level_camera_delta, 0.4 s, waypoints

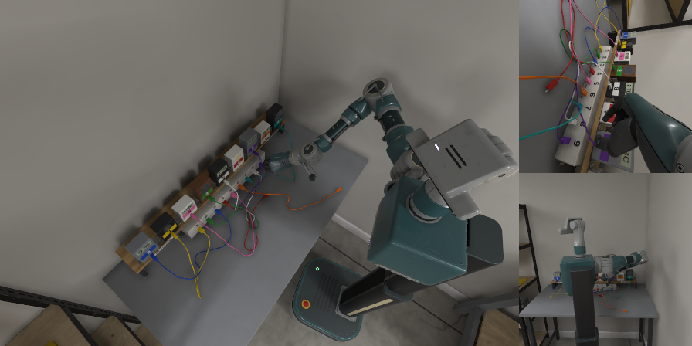R 48 959 677, -40 70 59, -84 -2 -54, 16, tips 15 25 124, 15 68 125, 6 43 74, -10 40 66, -22 39 59. Base. Camera 1119, 0 83 55, 100 0 0

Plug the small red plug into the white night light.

R512498478478557492499t500500500i500500500m500500500r500500500l500500499 B500500500
